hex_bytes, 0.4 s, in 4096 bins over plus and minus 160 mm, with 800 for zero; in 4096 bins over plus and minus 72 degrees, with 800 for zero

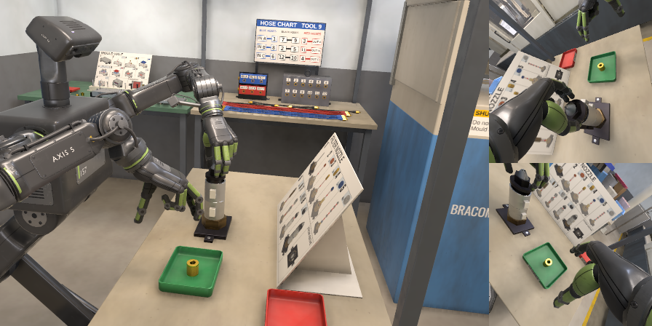R -138 397 729, 0 100 0, 96 0 29, 96, tips 15 -12 123, 24 105 124, 6 106 125, -10 40 66, -21 39 59. L -58 386 991, 0 100 0, -48 0 88, 47, tips 15 -16 124, 24 -78 125, 6 -78 125, -10 -40 66, -21 -39 59. Base. Camera 572, 2 35 94, 100 -6 0

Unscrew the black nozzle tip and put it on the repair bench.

80280A8028008008000008008008008008008008008008008008008008008008007E87FB7FD7FA7F5CC582A800800800800800800800800800800800800800800800800800800
